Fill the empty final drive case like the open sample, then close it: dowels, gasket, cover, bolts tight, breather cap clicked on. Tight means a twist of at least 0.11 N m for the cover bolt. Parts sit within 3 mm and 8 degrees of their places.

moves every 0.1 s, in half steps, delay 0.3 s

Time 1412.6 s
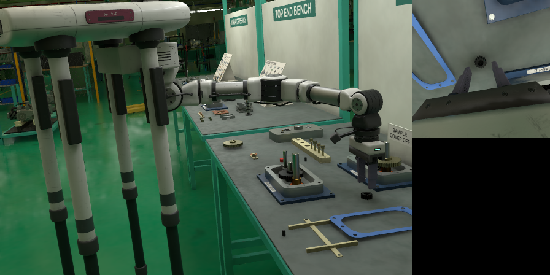C514 R602614536500600500483500599047e551552611

R498544498
R498536500
R500522500
hold
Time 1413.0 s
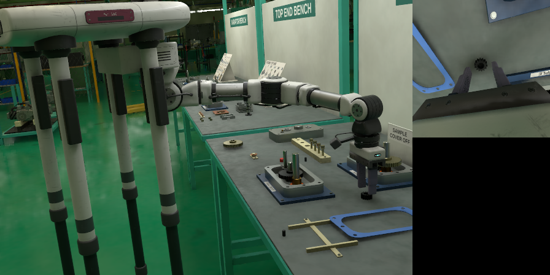C514 R602619536500600500483500599047e551553611

hold
R498500500500500500460
R500500500500500500460
R500500500500500500460
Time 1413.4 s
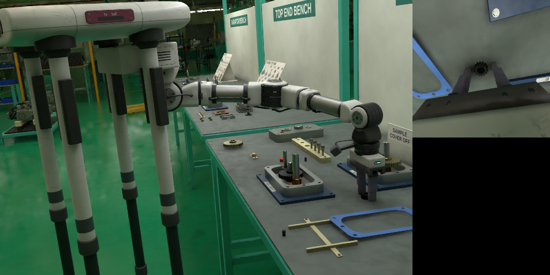C514 R602623536500600500483500599047e550556610

hold
hold
R500500500500500500469
hold
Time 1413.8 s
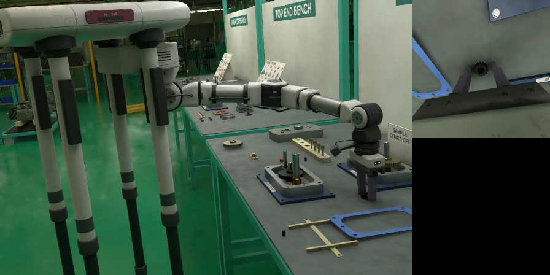C514 R602623536500600500483500599038e551556610

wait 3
R495474503
R488448510
R468436529
R448440543
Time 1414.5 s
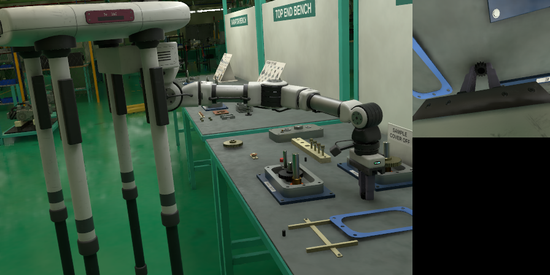C514 R602623536500600500483500599024e551555611

R438444554
R433448555
R431448557
R431448557
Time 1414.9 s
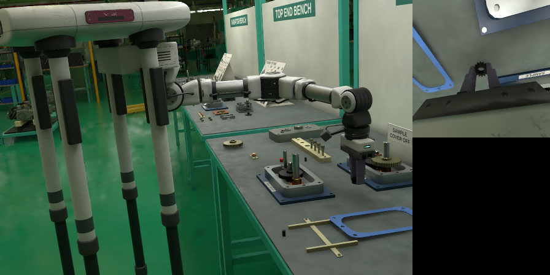C514 R593610543501600500483501599024e551548625

R431448557e484480568
R431448557e480482566
R431448557e477476563
R431452557
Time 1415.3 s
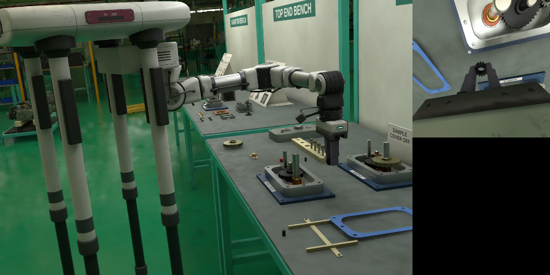C514 R579599555501600500483501599024e547542642

R431470555
R436498552
R457534535
R478562519
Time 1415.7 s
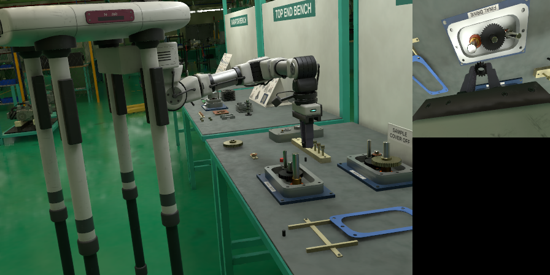C514 R566589565501600500483501599024e543538653

R491566506
R498554502
R500528500
hold
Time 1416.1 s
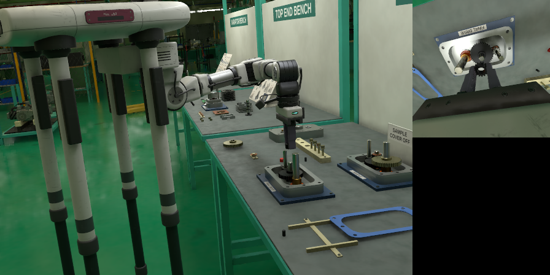C514 R556597573501600500483500599024e539543662

R500500500
hold
hold
hold
hold
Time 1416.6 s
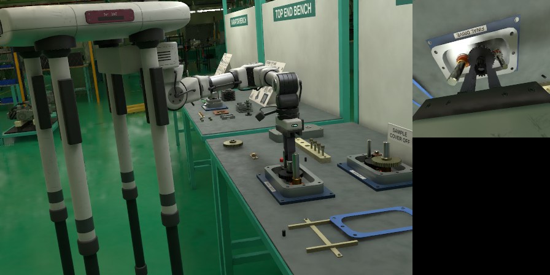C514 R556602573501600500483500599024e539544662

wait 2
R500502500
R502506498
R502508498
R500508500
R500510500
R500512500
R500516500
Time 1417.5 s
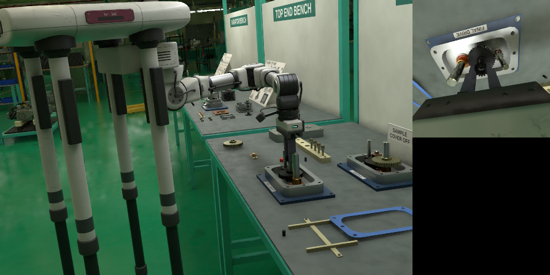C514 R556603573501600500483500599024e539545662

R500518500
R500518500
R498520500
R498518500
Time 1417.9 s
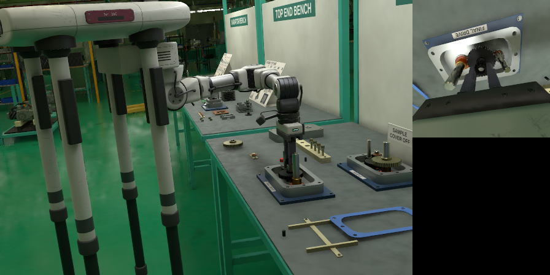C514 R556607573500600500483500599024e539547662

R500514500
R502508500
R500504500
hold
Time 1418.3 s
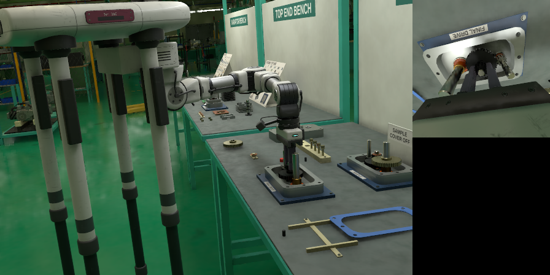C514 R556610573500600500483500599024e539548662

hold
R500504500500500502510
R500504500500500502508
hold
hold
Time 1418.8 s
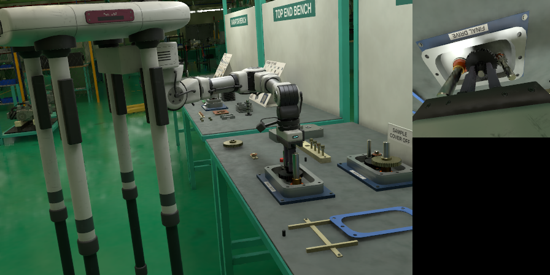C514 R556611573500600500483500599024e539548662

hold
hold
hold
hold
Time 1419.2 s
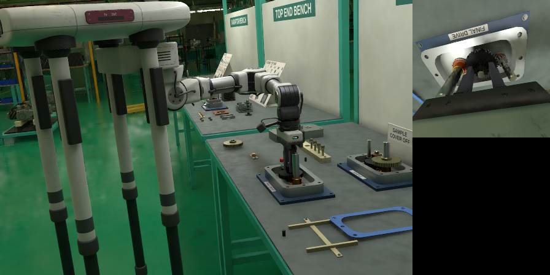C514 R556611573500600500483500599032e539549662

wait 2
R500472500
R500444500
R500424502
R499416506
R496418522
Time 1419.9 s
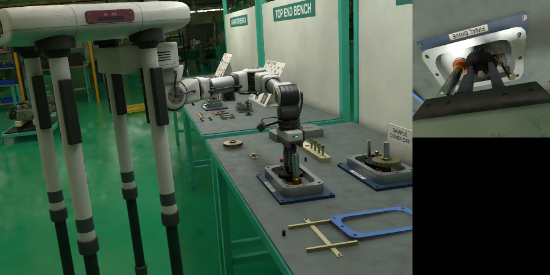C514 R556607573500600500483500599032e539546662

R490430543500500500503e476476532
R483462570
R478498591
R474520601
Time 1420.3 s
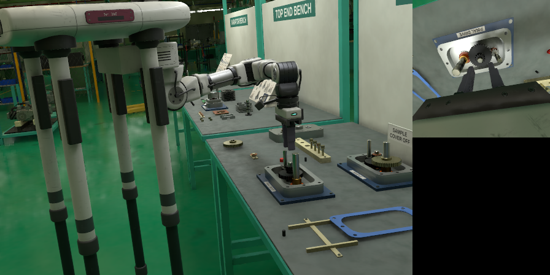C514 R555592575500600500483500599032e538539664

R474528601
R476532599
R476534599502500500503
R474532599
